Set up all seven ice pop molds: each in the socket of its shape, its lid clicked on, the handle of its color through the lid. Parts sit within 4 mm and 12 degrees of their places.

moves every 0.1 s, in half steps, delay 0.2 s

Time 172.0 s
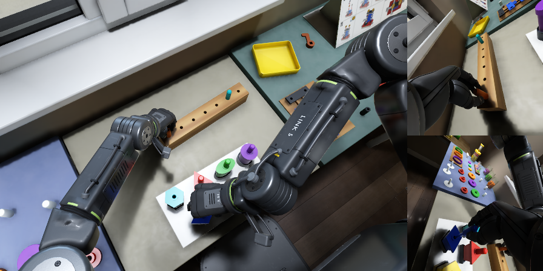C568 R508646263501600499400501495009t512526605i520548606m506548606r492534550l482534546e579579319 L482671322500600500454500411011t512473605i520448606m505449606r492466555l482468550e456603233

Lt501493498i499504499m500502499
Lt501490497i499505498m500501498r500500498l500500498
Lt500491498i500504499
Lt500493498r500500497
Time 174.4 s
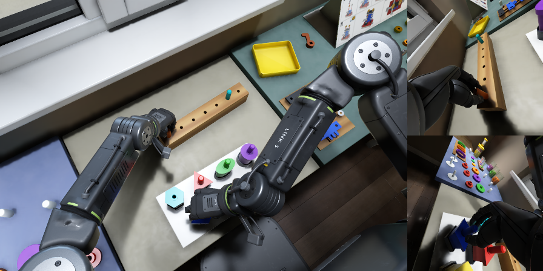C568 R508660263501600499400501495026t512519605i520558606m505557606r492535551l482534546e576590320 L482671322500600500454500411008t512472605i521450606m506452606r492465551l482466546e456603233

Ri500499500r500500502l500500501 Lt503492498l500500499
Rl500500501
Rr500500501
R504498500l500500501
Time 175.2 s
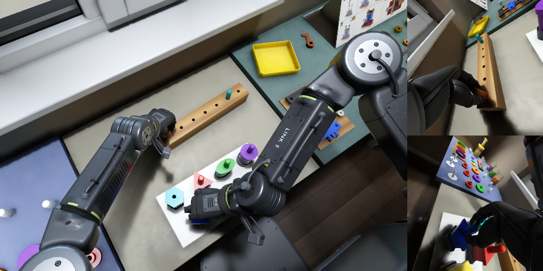C568 R509660263501600499400501495026t512520604i520558605m505559605r492534555l482532549e576590320 L482671322500600500454500411008t513472605i520449606m506452605r491466550l482466545e456603233

R506420514500504500500e533438501
R511414541500514500500e551434505
R521434575500524500500e571450515
R528470607500536500500e582480524 L503490499
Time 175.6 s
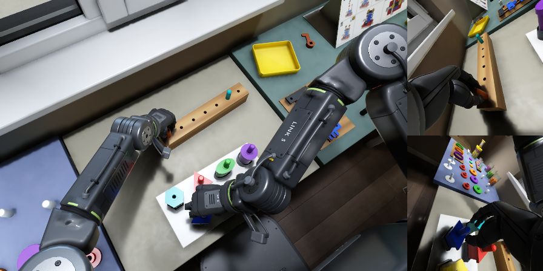C568 R509652265501600499400501497026t512520604i520558605m505559605r492534555l482533550e578585320 L482671322500600500454500411008t513472605i520449606m506452605r491465550l482466545e456603233

R532500625500540500500e584500528 L503476499t500492498
R533518632501544498500e580516528 L503446499
R533524632503544499500e574522525 L503412499e497454492
R533526632503544499500e570526521 L506384496e497442488
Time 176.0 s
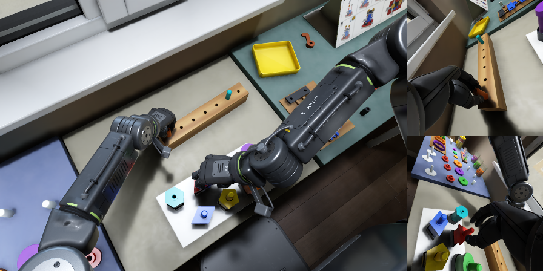C568 R513647281500600498401501515026t512520604i520558605m505559605r492534555l482533550e590579323 L482670322500600500454500411008t513472605i520449606m506452605r491465550l482466545e456603233

R533528632503544499500e565526518 L511368492e499434484
R533528632503544499500e558526513 L527368482e499434479
R533528632503544499500e551524509 L547378467e500430473
R533528632502544501500e543526508 L573400451
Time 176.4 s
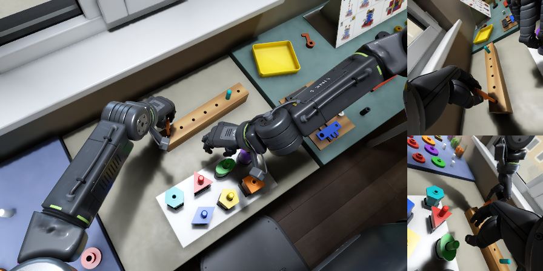C568 R518651303501600499408501539026t512520604i520558605m505559605r492534555l482533550e602583327 L483652321500600500454500411008t512472605i520449606m506452605r491465550l482466545e455594231

R533528632502544501500e537526507 L593426437
R533526632502544501500e529524505 L608450426
R533526632503544499500e522522504 L615466420
R532526631503544499500e512520503 L617476419
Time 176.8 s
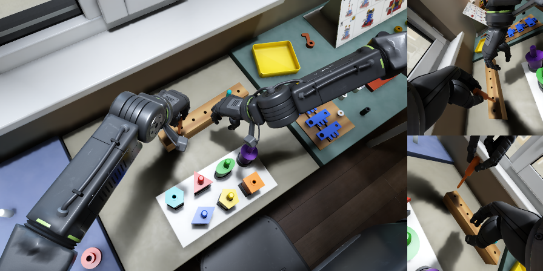C568 R523656325500600499420501560026t512520604i520558605m505559605r492534555l482533550e611587328 L494636314499600500454500411008t512472605i520449606m506452605r491465550l482466545e455583226

R531528629503542499500 L618480418
R526524611502538501500 L620482418
R520518586502530501500 L620482418
R513510555502520501500 L614500422
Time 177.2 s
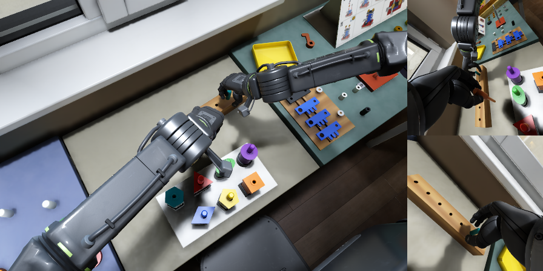C568 R528661346500600499437501577026t512520604i520558605m505559605r492534555l482533550e614590329 L513632301499600500454500411008t512472605i520449606m506452605r491465550l482466545e457574222

L600530431
L577554447
L547560467
L521546484e505518527
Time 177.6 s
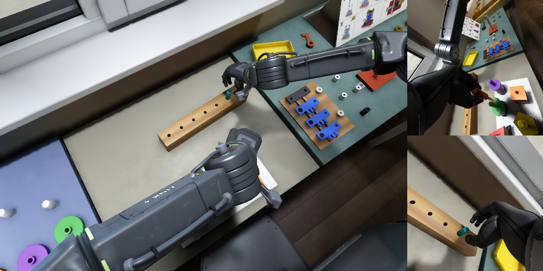C568 R530662355500600499446501584026t512520604i520558605m505559605r492534555l482533550e614592330 L530633290499600500454500411008t512472605i520449606m506452605r491465550l482466545e461568225

L508528493e502510514
L503512495
hold
hold
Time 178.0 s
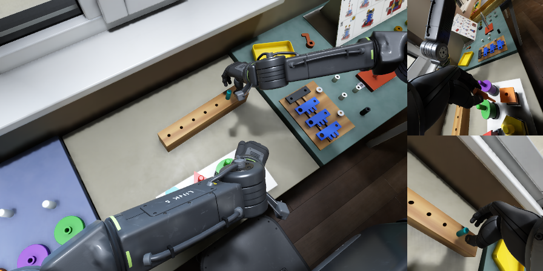C568 R530663356500600499446500584026t512520604i520558605m505559605r492534555l482533550e614593329 L534640287500600500454500411008t512472605i520449606m506452605r491465550l482466545e463570230

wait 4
R499500497 L499500497
hold
hold
hold
R498506499 L514506494501500498500
R497516501 L528514489
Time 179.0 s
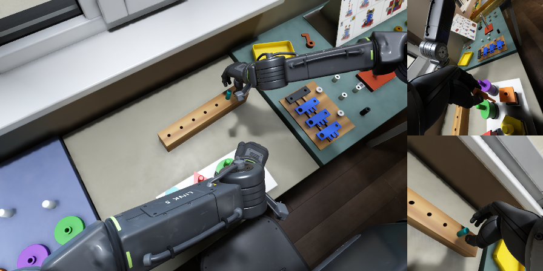C568 R530663355500600499446500584026t512520604i520558605m505559605r492534555l482533550e614593330 L534640287500600500454500411008t512472605i520449606m506452605r491465550l482466545e463570230

R497530501 L543520485500500496500
R497540501t500502500i500497500m500497500 L547522485501500494500
R498542499t500504500i500495500m500495500 L537522487
R499536497t500504500 L522522491
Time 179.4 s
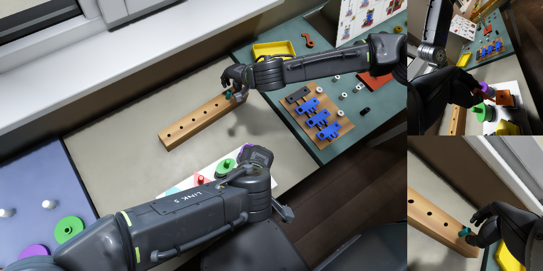C568 R529666356500600499446501584026t512520604i520558605m505559605r492534555l482533550e613594330 L538643286501600500454501411008t512472605i520449606m506452605r491465550l482466545e463571233

Rt500504500i500495500m500495500e488510501 L509520495
Rt500504500i500495500m500495500 L501518498
Ri500495500m500495500 L499518497
R501500498t500504500i500494500m500495500 L499518497
